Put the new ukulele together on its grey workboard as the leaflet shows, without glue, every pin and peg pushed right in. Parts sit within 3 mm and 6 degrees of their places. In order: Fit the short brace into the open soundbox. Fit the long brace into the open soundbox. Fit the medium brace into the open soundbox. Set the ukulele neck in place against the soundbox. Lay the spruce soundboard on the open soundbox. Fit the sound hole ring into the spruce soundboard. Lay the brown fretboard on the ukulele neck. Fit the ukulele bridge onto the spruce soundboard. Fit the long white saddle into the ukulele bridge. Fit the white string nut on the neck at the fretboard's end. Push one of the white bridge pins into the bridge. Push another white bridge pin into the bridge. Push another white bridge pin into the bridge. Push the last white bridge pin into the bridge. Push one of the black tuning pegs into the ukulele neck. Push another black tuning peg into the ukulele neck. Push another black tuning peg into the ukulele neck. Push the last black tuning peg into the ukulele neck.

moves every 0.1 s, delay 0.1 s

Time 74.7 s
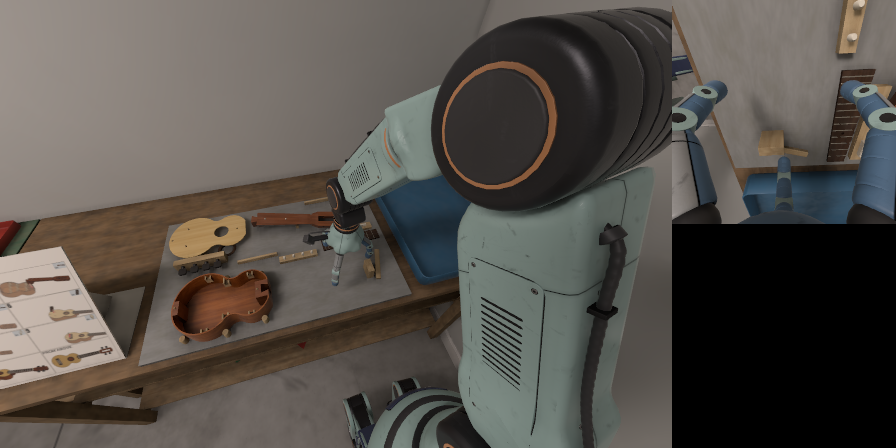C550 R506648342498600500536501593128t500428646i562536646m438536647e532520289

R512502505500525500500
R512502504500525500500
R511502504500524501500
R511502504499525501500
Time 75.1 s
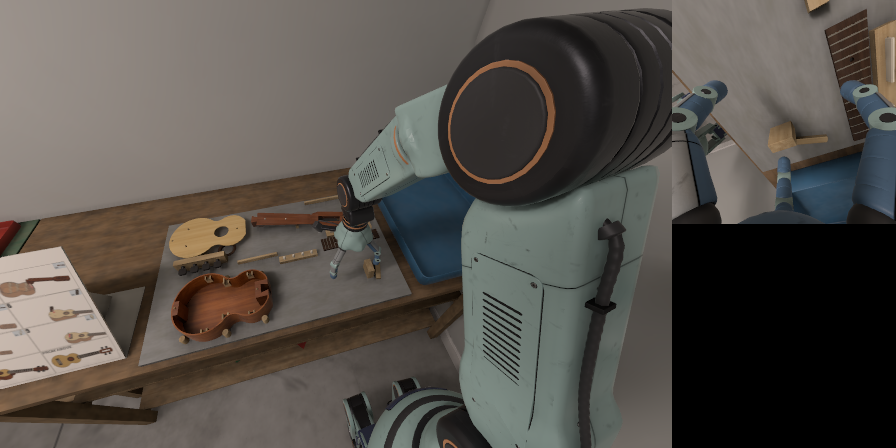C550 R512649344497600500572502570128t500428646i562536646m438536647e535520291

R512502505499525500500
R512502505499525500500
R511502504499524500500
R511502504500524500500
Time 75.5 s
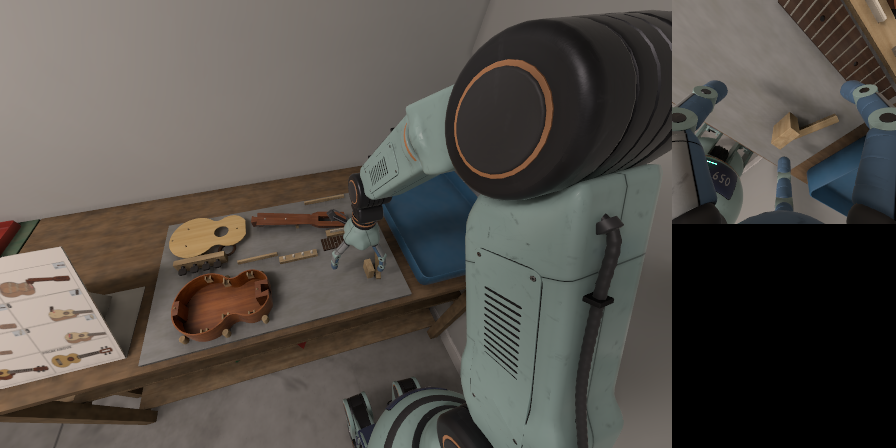C550 R516650346497600500591503542128t500428646i562536646m438536647e536521292

R511502504500523500500
R511503504499522500500
R509506504499519500500
R507509504500516500500
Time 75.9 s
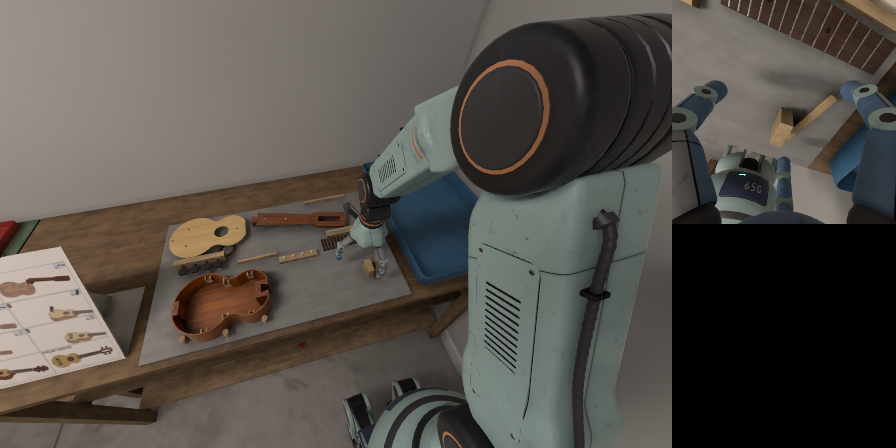C550 R521652348497600500600503505128t500428646i562536646m438536647e538522294

R504511502500510500500
R502512500500505500500
R501509500500502500500
R500506501
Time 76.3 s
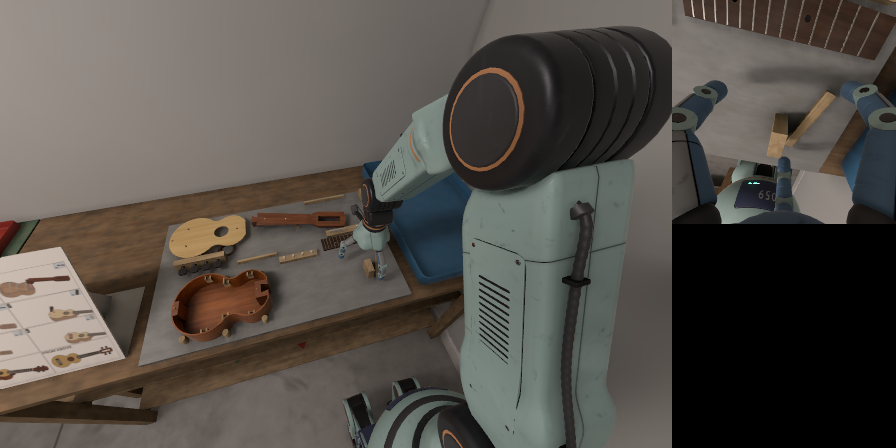C550 R523657348497600500600503494128t500428646i562536646m438536647e537524297

R500503500
hold
R500500500
hold
R500501500
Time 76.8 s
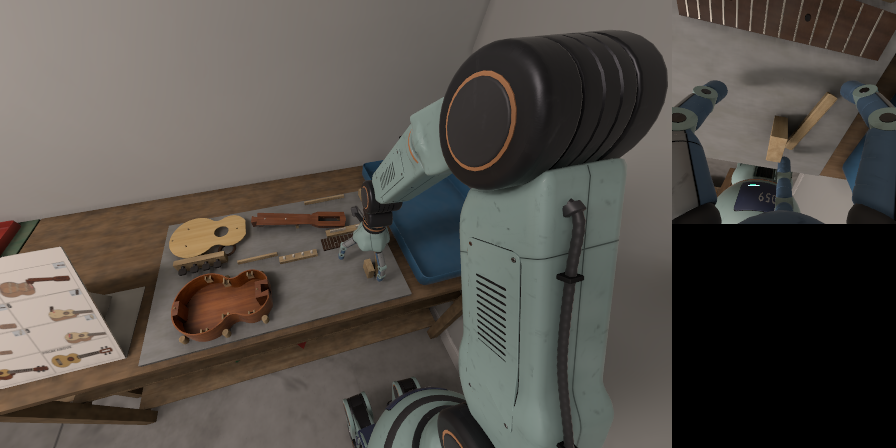C550 R523657349497600500600503494128t500428646i562536646m438536647e537524298

R501505499
R502510498
R502511499
R501509499
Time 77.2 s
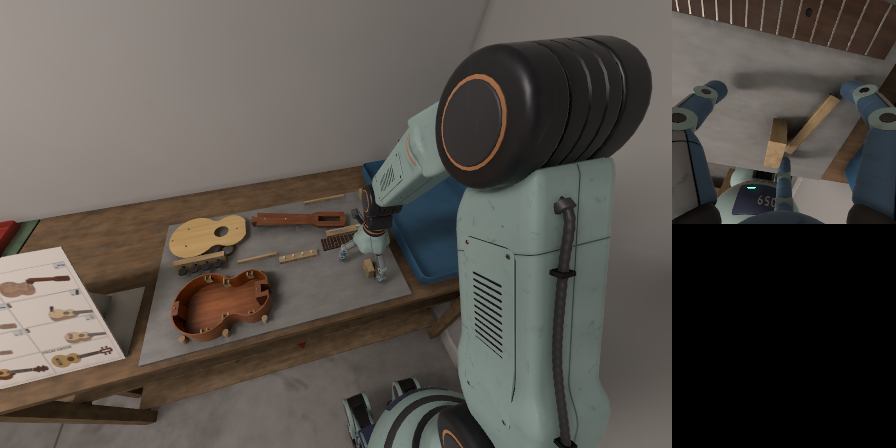C550 R523660348497600500600503494128t500428646i562536646m438536647e537525299

hold
R500501500
hold
R500501500
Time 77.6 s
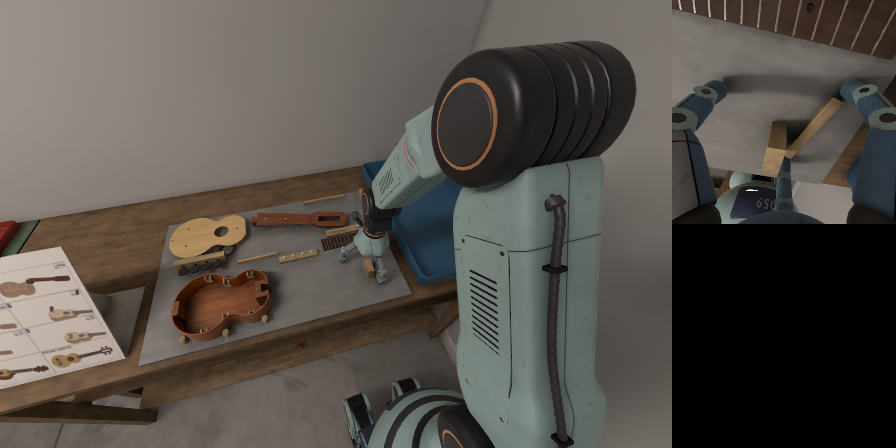C550 R523662348497600500600503494128t500428646i562536646m438536647e537526300

R500501500501501500500
hold
Rt500505500i496497500m504497500
Rt500512500i489494500m510494500
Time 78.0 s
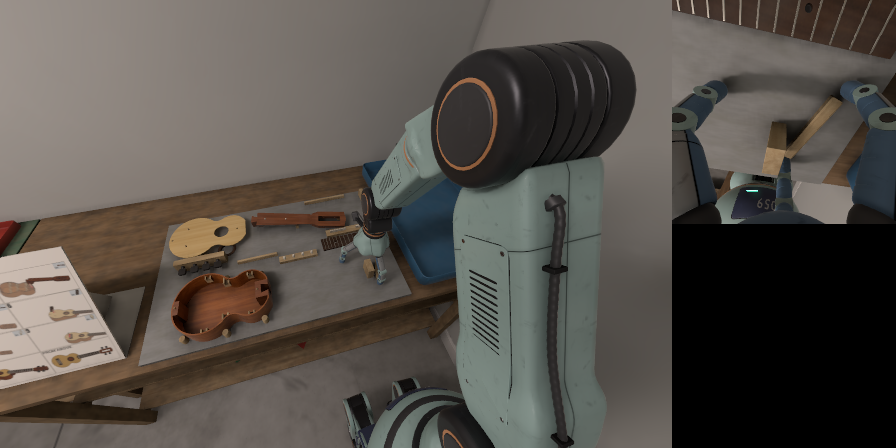C550 R523662348497600500600503494128t500428647i562536646m438536647e537526300

Rt500511500i489494500m510494500
Rt500508500i495497500m510494500
Rt500497501i498499501m503498501
Ri493497501m507496502
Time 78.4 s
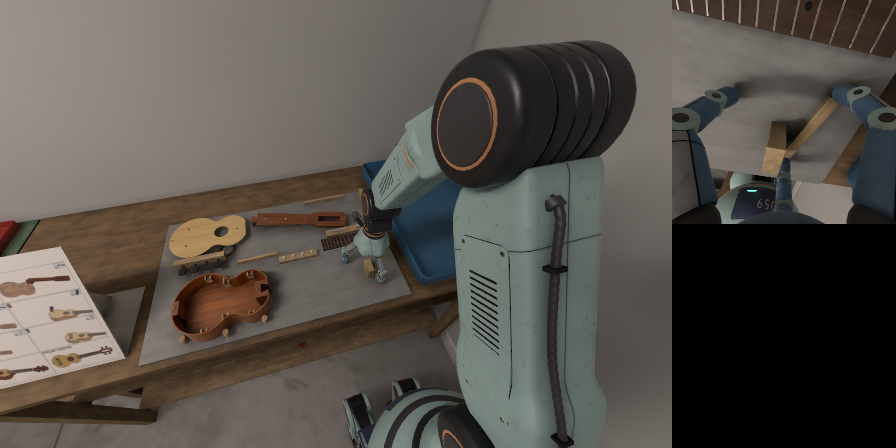C550 R523662348497600500600503494110t500440647i555531646m442533646e537526300

Rm507496502
Rt500499500
hold
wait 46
R499494500
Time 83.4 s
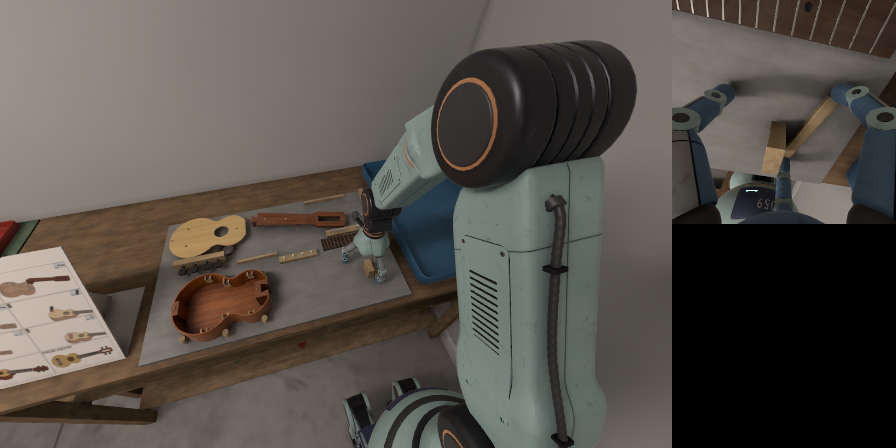C550 R523662348497600500600503494113t500436647i555530647m442533646e537526300

R499486500
R500477499
R501471499500498500500
R501473500500490500500
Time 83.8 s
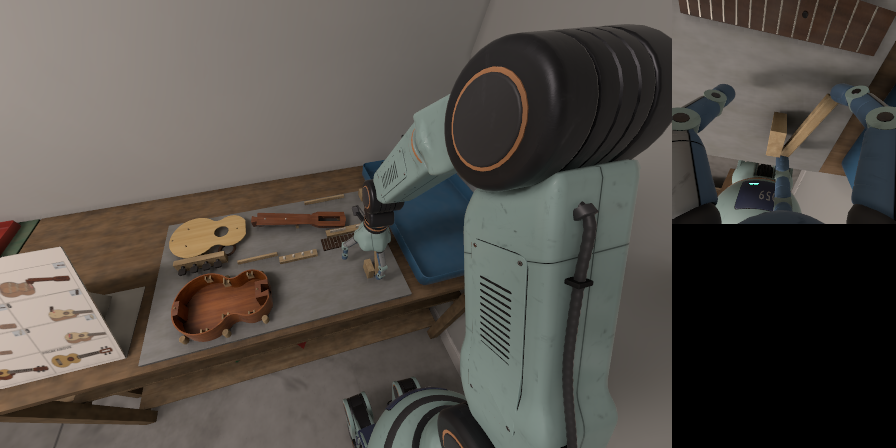C550 R523653348497600501600503495112t500436647i555530647m443530647e538521294

R501478500500482500500
R502487500501474499500
R502495500501468499500
R502500500501466499500
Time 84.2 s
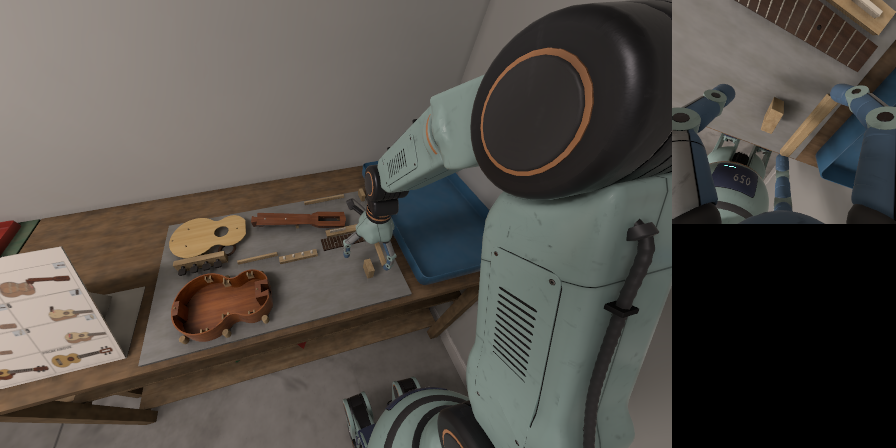C550 R524646348497600501595502532112t500436647i555530647m443530647e539519290

R502501500501465499500
R502501499501465499500
R502500499501466499500
R502500500501466499500
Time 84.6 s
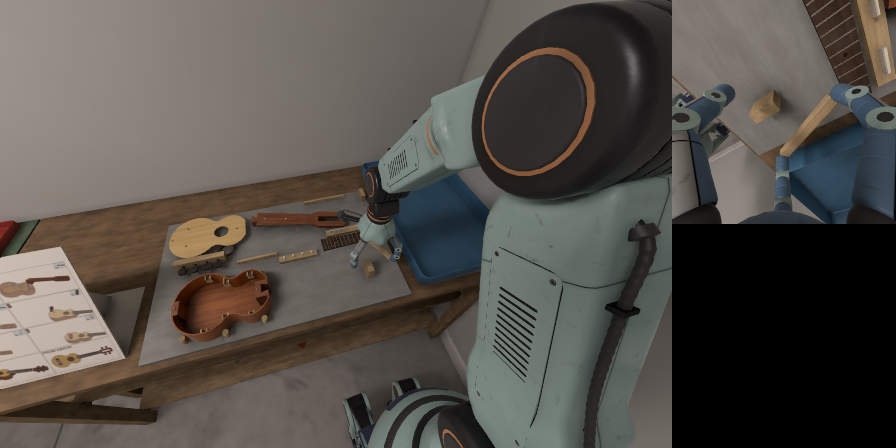C550 R525647347498600501570501571112t500436647i555530647m443530647e540519289

R502501500500465499500
R502501500500466499500
R502500500501466499500
R502500499501465499500
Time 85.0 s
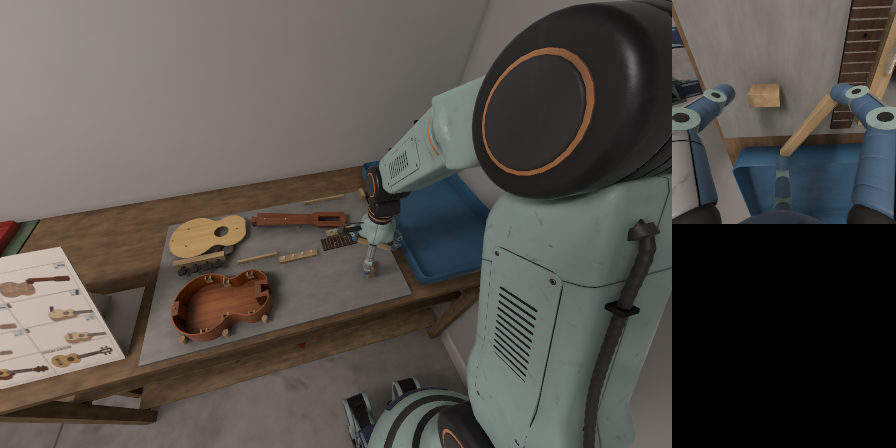C550 R526647347499600501524499597112t500436647i555530647m443530647e540519289

R502500499500466499500
R502500500500465499500
R502501500501465499500
R502501499501466499500
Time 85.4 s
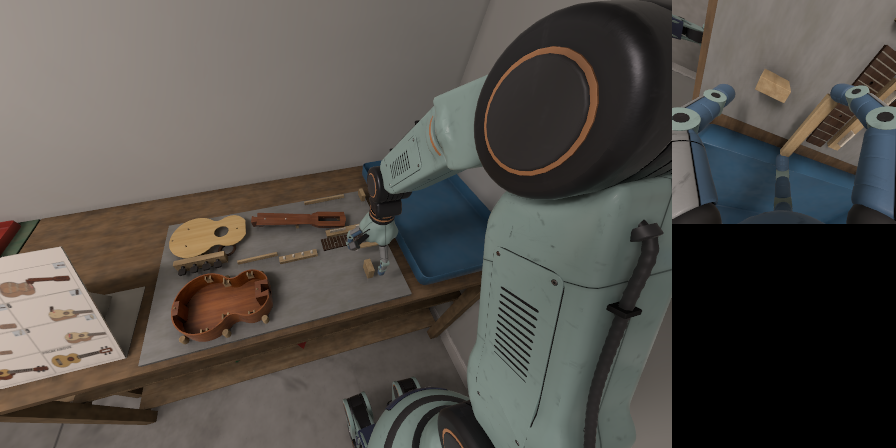C550 R527647347499600501465498594112t500436647i555530647m443530647e540519289

R502500499500466499500
R502500500500465499500
R502500500500466499500
R503500500500465498500
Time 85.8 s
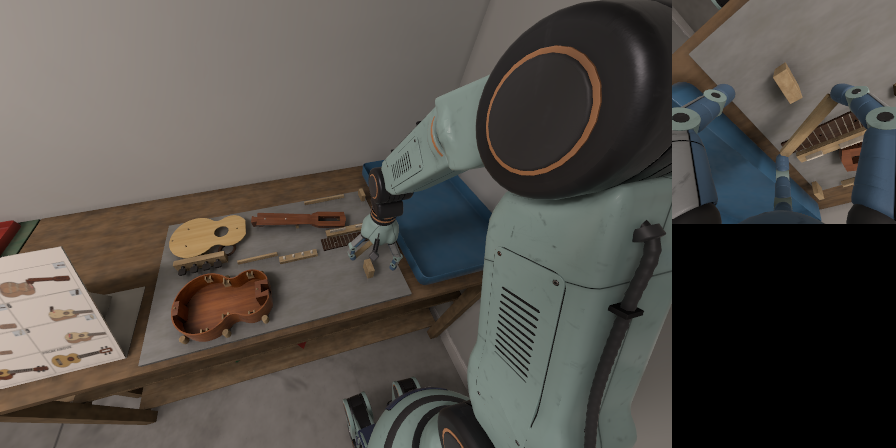C550 R528647347500600501423499564112t500436647i555530647m443530647e540519289

R503500499500465498500
R502500499500466499500
R502500500500466499500
R502500500500466499500
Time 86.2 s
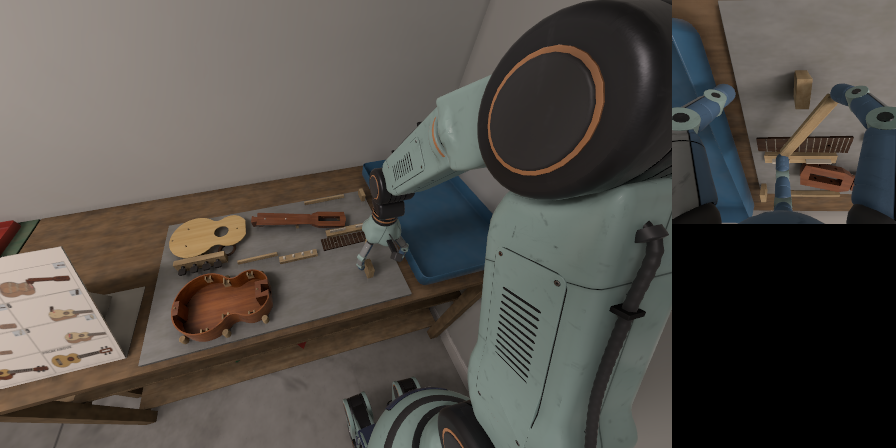C550 R529647347501600501402500522112t500436647i555530647m443530647e540518289

R502501500500465499500
R502500499500465499500
R502500499500466499500
R502500500500466498500
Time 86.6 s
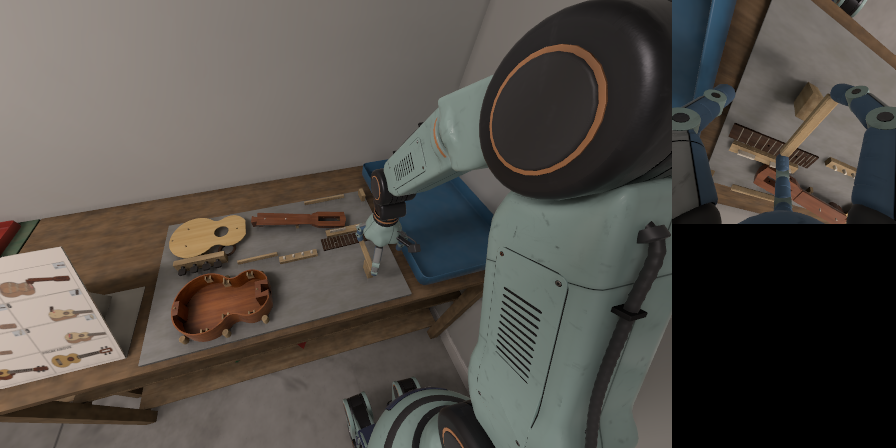C550 R530647347501600502407502463112t500436647i555530647m443530647e541518289

R502501500500468498500
R501506500500475499500
R501510499500485500500
R500508500500494500500
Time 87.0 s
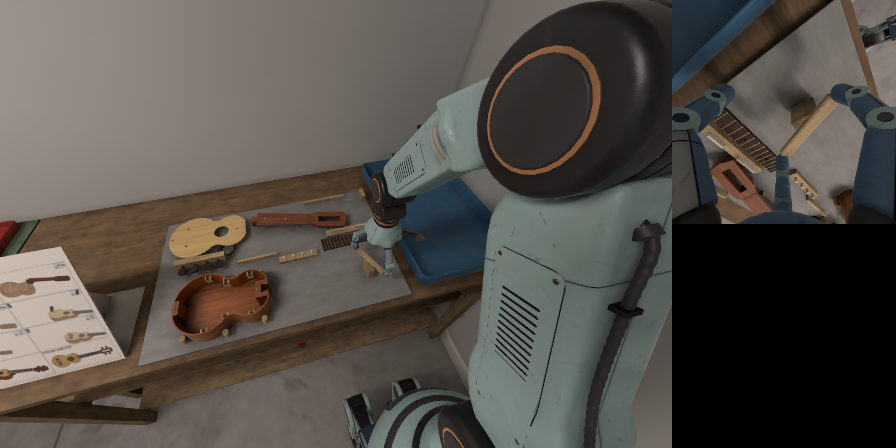C550 R530649347502600502427503431112t500436647i555530647m443530647e540519290

R500503500
R500500500500500500500
hold
hold
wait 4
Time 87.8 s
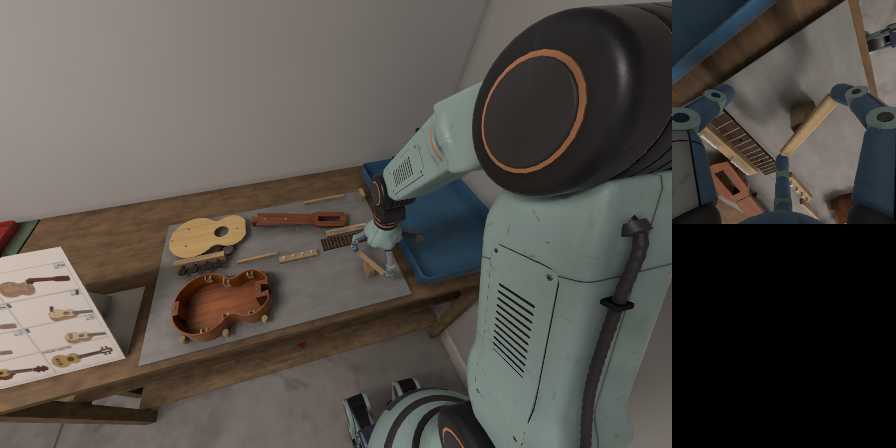C550 R530650347502600502428503431112t500436647i555530647m443530647e540519291

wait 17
R500503500
R500506500
R500506500
R499505500500499500500
R499504500
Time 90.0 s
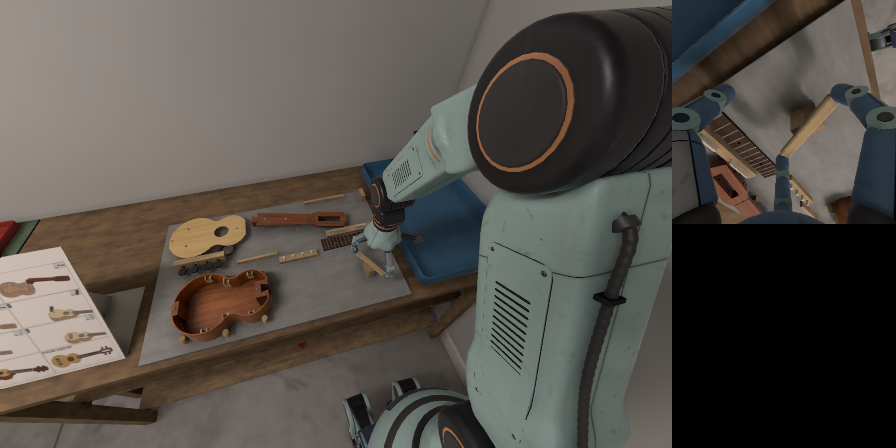C550 R530652347502600502428503431112t500436647i555529647m443530647e540520292

R500502500
hold
hold
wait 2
R500494500
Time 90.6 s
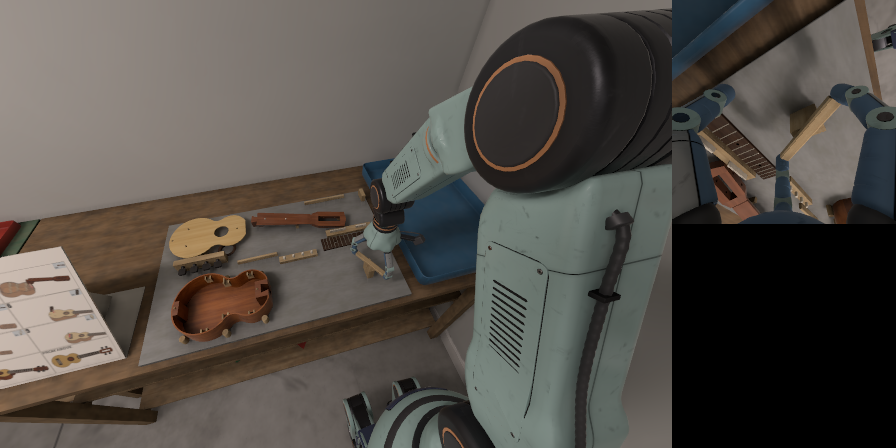C550 R530653347502600502429503430112t500436647i555529647m442530647e540520293

R500487499500500499500
R499482499503500497500
R498480498506500494500
R498487498506500493500
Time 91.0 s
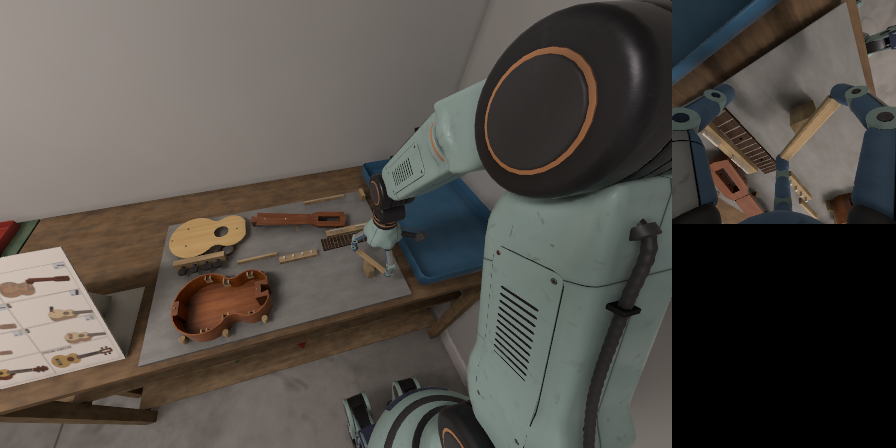C550 R530647346505600505429507430112t500436647i555529647m443530647e540517286

R498495498506500494500
R499500498505500494500
R498499499506500494500
R498499498506501494500
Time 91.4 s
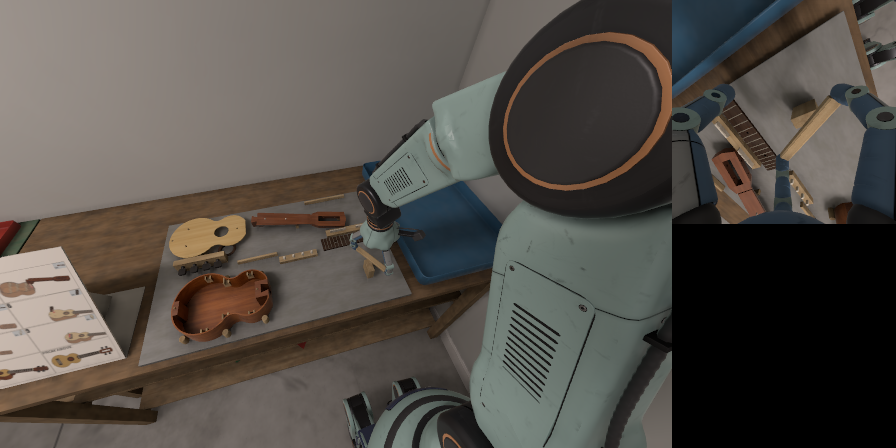C550 R530644346515598514430520431112t500436647i555529647m443530647e538516283

R498500498506501494500
R498500499506500494500
R498500498506500494500
R499499498505500494500
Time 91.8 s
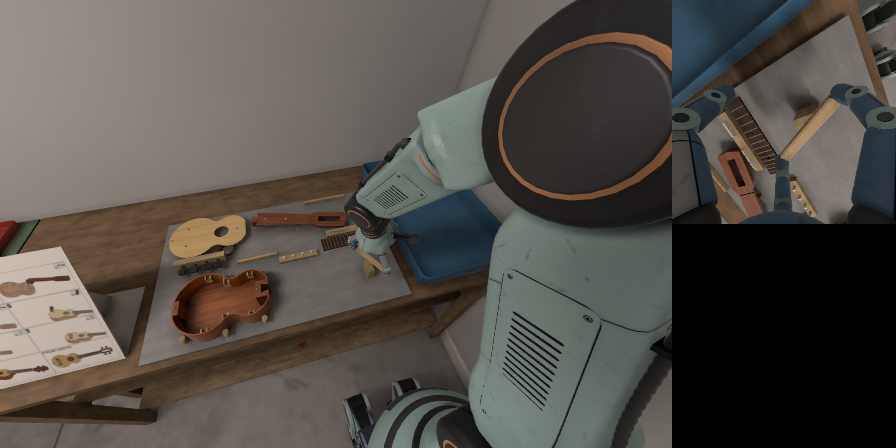C550 R529644345523595523432533434112t500436647i555529647m443530647e536515282

R498499498505500494500
R498500498506500494500
R498500499506500494500
R498500499506500495500
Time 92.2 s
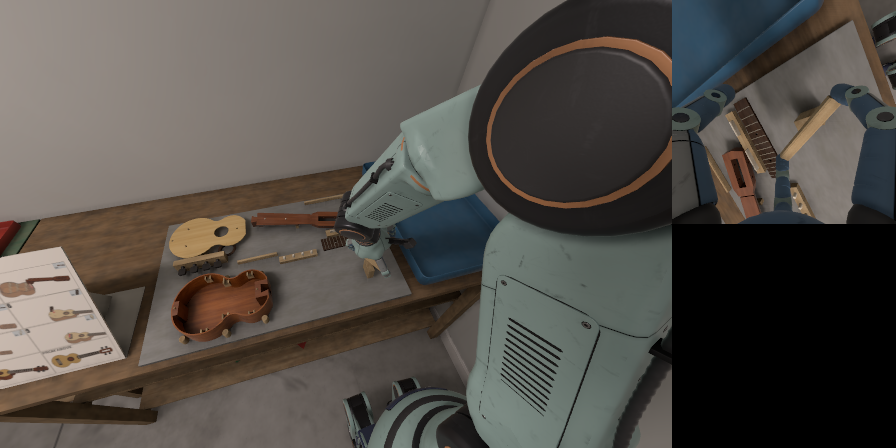C550 R528644344532590531436544437112t500436647i555529647m443530647e534516282

R498500498506500495500
R499500498505500494500
R498500498506500493500
R497500497508500492500
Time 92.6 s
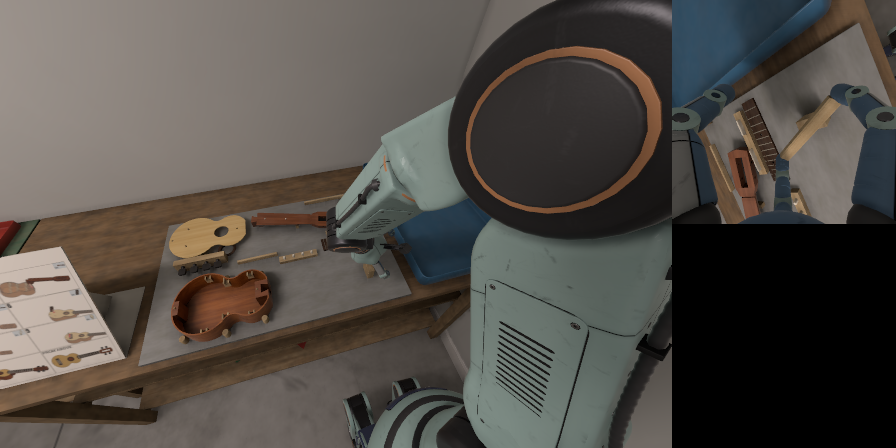C550 R528644344538585537439553441112t500436647i555529647m443530647e532517282

R497500497511500490500
R497500497512500488500
R496500497511500488500
R496500497511500488500
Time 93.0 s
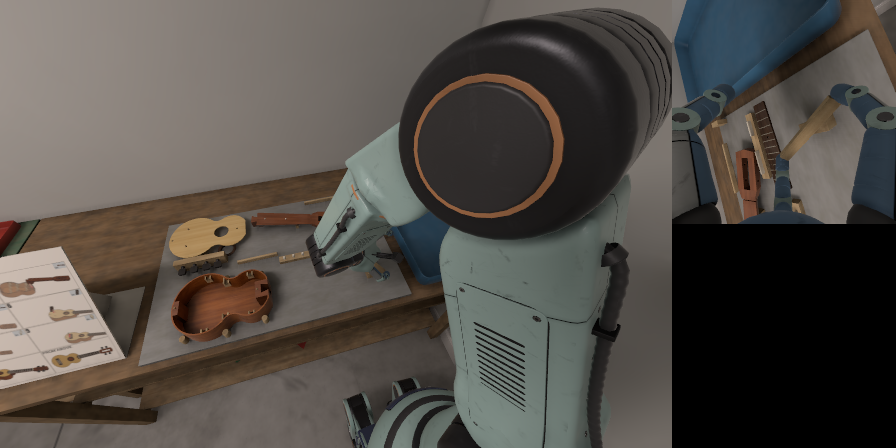C550 R527643343551569550450572451112t500436647i555529647m443530647e522521286

R496501497512500488500
R497501497512500488500
R497500497512500489500
R497500497512500489500
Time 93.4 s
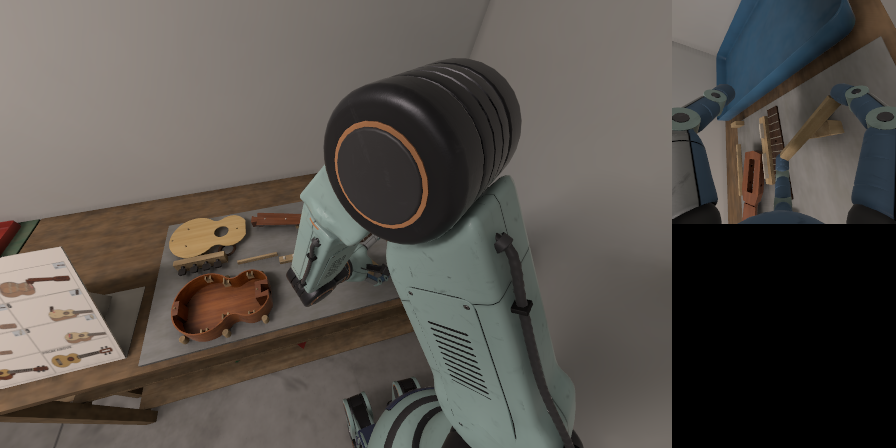C550 R526642342562549561465587465112t500436647i555529647m443530647e510529290

R497501497511500488500
R496501497511500488500
R497501497512501488500
R497501497512500488500
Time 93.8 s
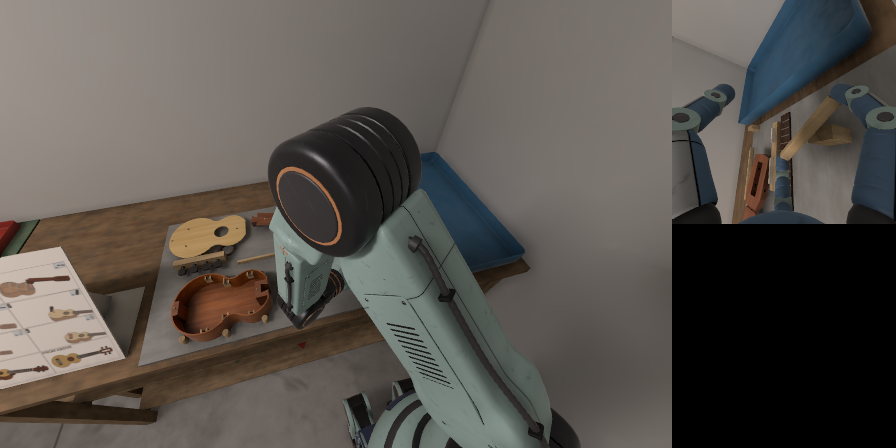C550 R524642341569527567481596481112t500436647i555529647m443530647e498541294

R497501497511500489500
R498500498509500491500
R499500498506500493500
hold
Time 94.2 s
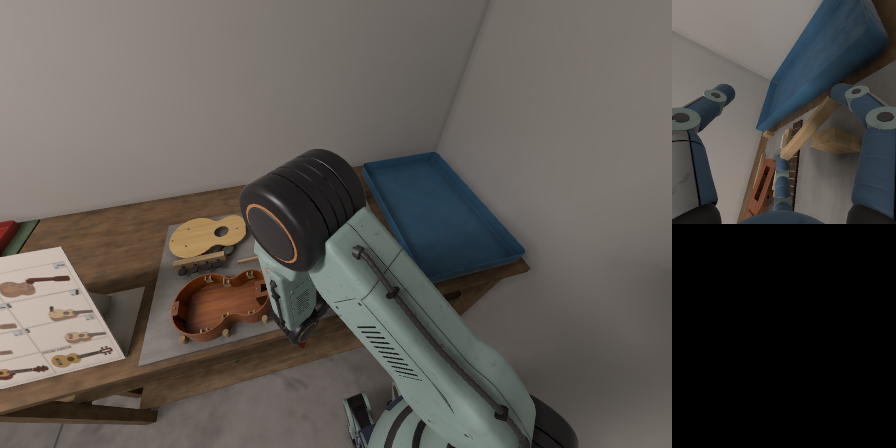C550 R524641340571507570495600495112t500436647i555529647m443530647e491550297

hold
hold
hold
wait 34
R500505500502500499500
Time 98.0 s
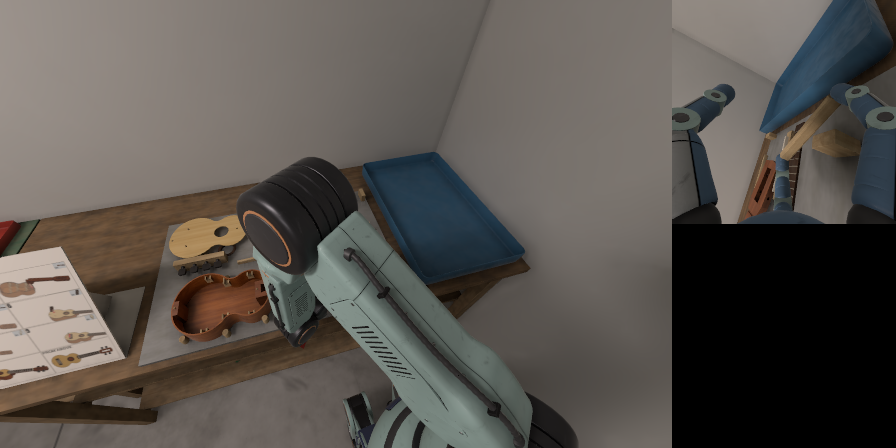C550 R523641340571504570497600497112t500436647i555529647m443530647e490552297

R500510499503500498500
R500510500502500498500
R500507500
R500505500
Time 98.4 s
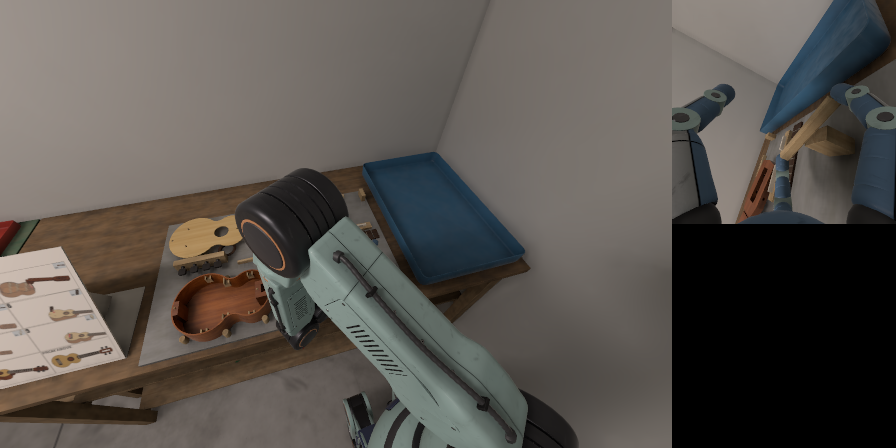C550 R524645340572500570500600500112t500436647i555529647m443530647e487558299

R500503500
hold
R500501500
hold
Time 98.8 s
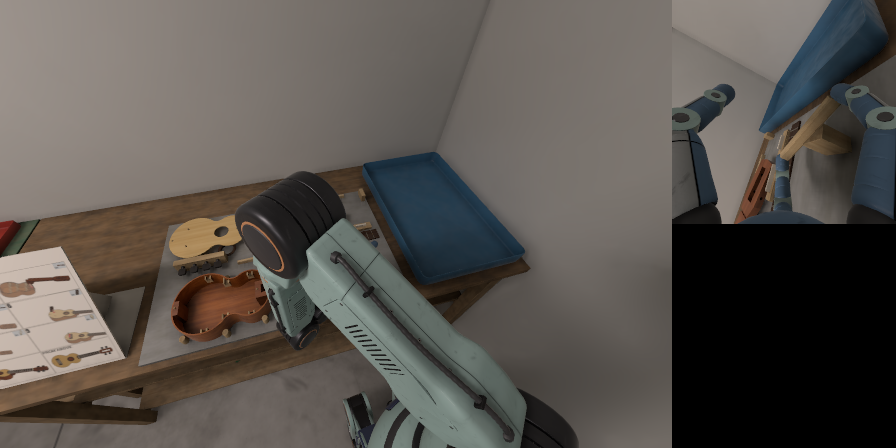C550 R524646340571500570500600500112t500436647i555529647m443530647e487558299

hold
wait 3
Rt500499500i495499501m506500501
R500499500t500495500i501503501m500503501
Rt500491499i508507500m494506500
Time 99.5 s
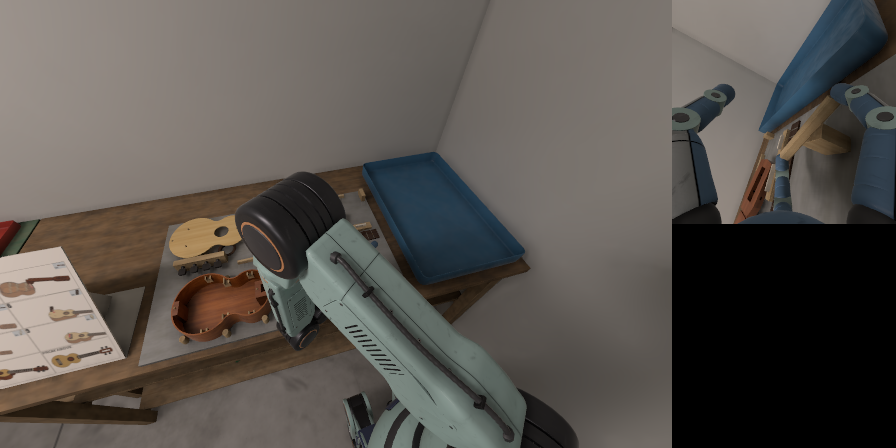C550 R524646340571500570500600500112t500435647i555529647m443530647e487559300

Rt500491499i509508499m493507499
Ri508506499m494505499
Ri504503500
hold
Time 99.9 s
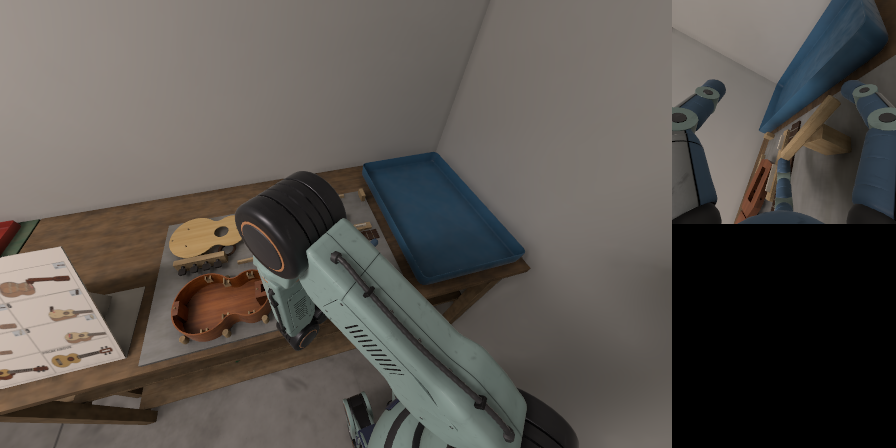C550 R524646340571500570500600500132t500426647i564537646m436537647e487558299

hold
hold
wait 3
R500499500
hold
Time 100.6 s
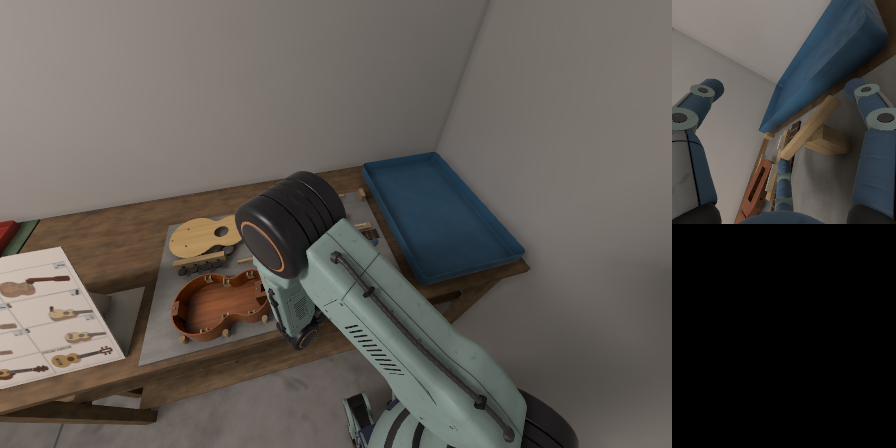C550 R524646340571500570500600500135t500425646i565538647m435538646e487558299

hold
hold
R497500497
R494499494
R493497492
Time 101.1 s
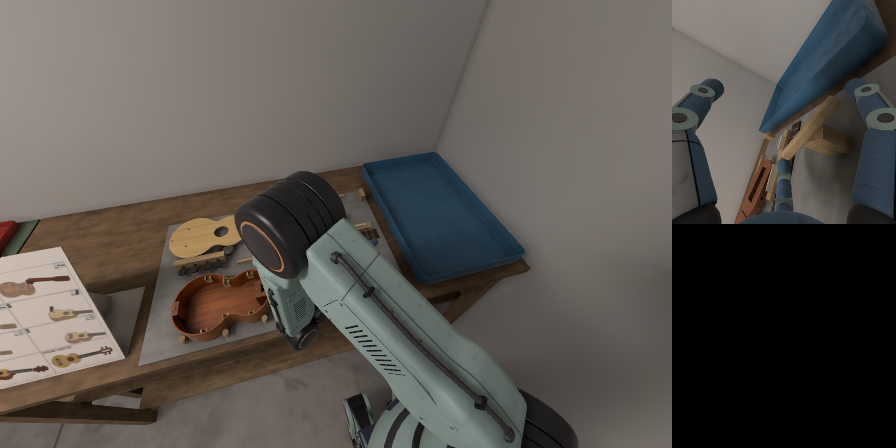C550 R523646339571500570500600500135t500425646i565538647m435538646e486558298

R494494493
R495490496
R497489497
R499493498
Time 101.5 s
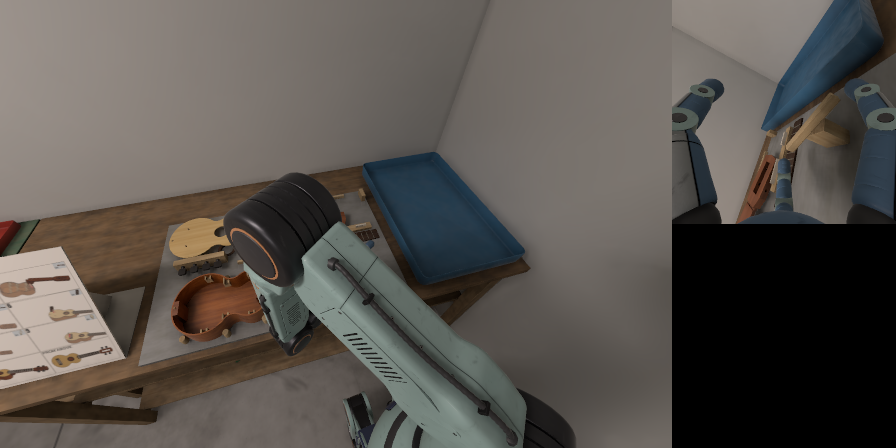C550 R520642336571500570500600500135t500425646i565538647m435538646e486554295

hold
hold
hold
R500495501t500513500i490494500m510494500
R500490501501500502500m511494500
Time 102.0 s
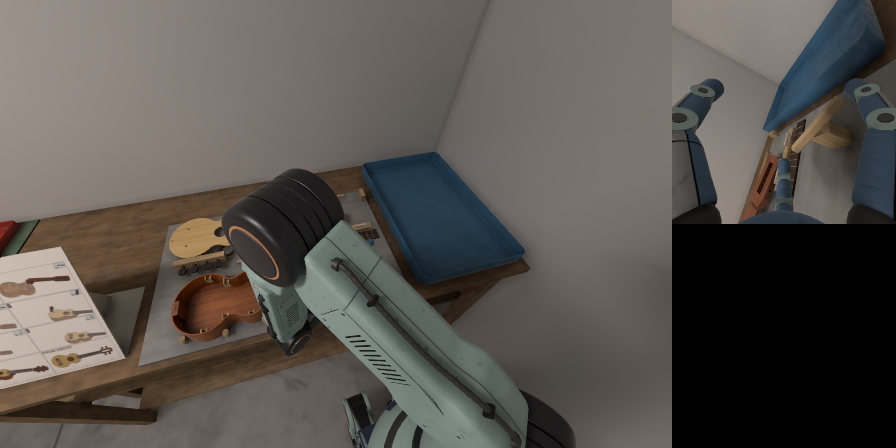C550 R520641336571500570500600500134t500425646i565538647m435538647e486553295

R501490500503501508500t500510500i491494500m510494500
R501493500505501515500t500505500i491494500m510494500
R501495502507501520500t500503500i490494500m510494500
R501497502508502524500t500504500i490495500m510494500
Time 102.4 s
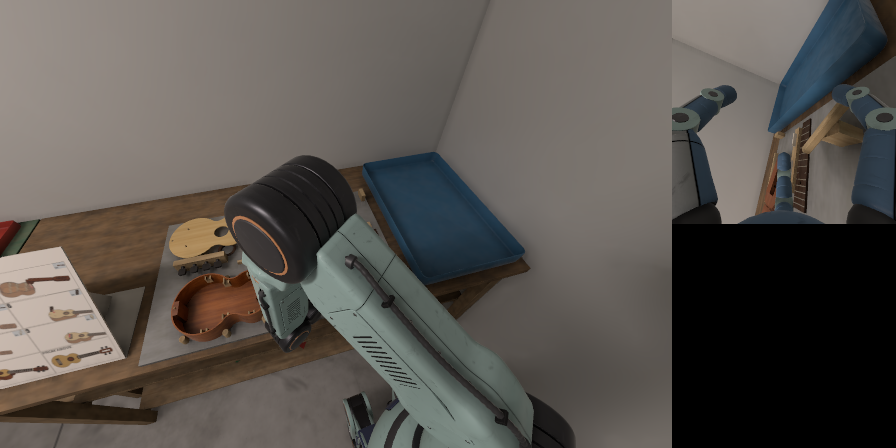C550 R520637336571508570484598506104t500439647i552530647m449529647e492545292

R501499502509504526500t500506500i490495500m510494500
R501499502509505527500t500508500i490494500m510494500
R501499502508506527500t500509500i490494500m510494500
R502499502508508527500t500509500i490494500m510494500
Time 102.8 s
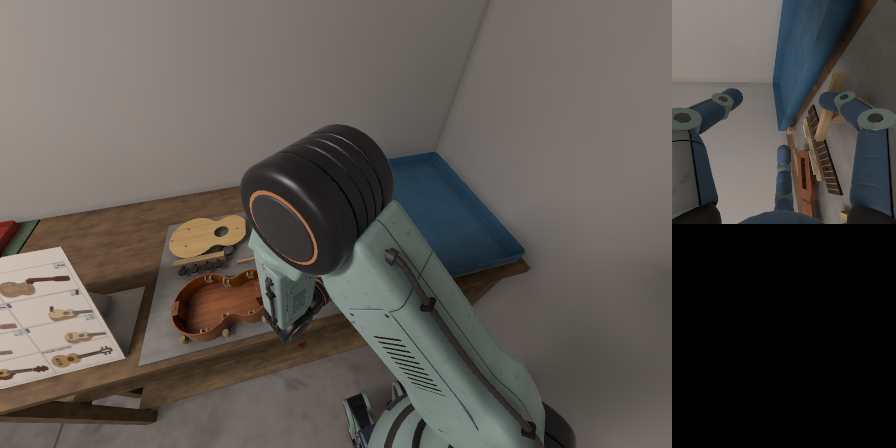C550 R520637337569526567448583521080t500447647i540523647m462522647e500535289

R502498503508509526500t500510500i489494500m510494500
R501498503508509525500t500512500i489494500m510494500
R502499502507511525500t500512500i489494500m510494500
R502499502506512525500t500512500i489494500m510494500
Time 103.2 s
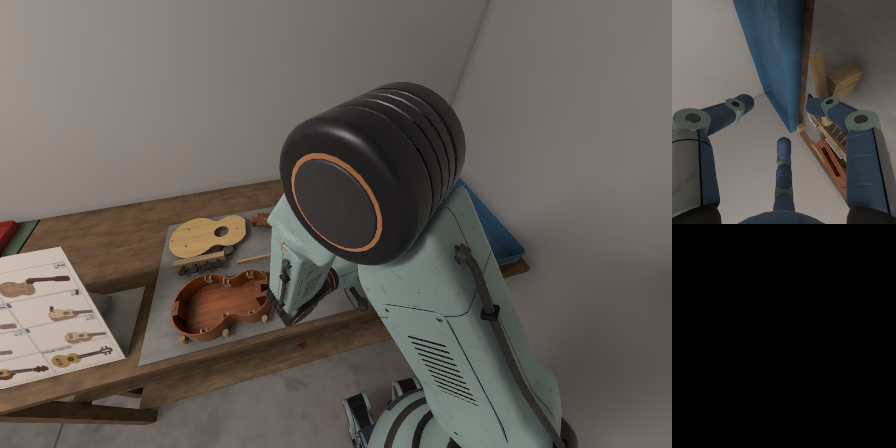C550 R521637338564544562425553539052t500460647i527516647m473515647e510526286

R502499502506513525500t500512500i495497500m505497500
R502499503506514524500t500512500i496497499m504498500
R501498503506515524500t500503499i494496498m505497498
R501498503505516524500t500508497i486492494m514492494
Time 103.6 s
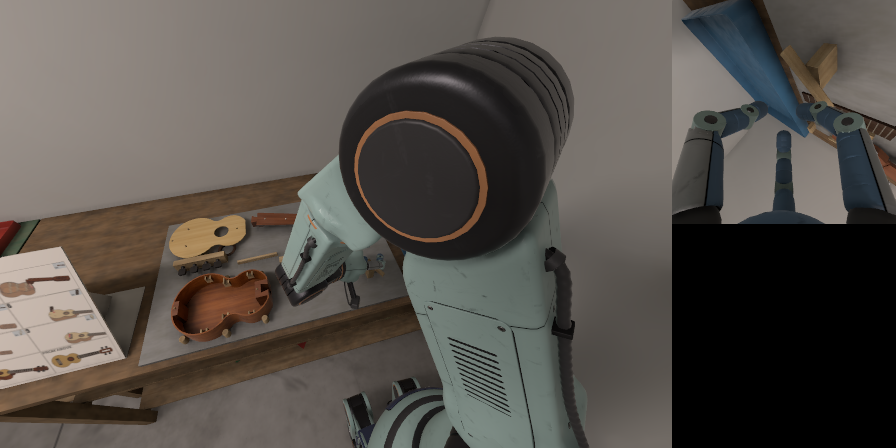C550 R522637339557561555422519559031t500475647i519511647m481511647e520520282

R502499502504518523500t500503499i497498499m503498499
R502499502503518522500t500509498i494496497m507496497
R502499503503518521500t500498501i505503502m495503502
R502499503502520520500t500499502i506504503m494504503
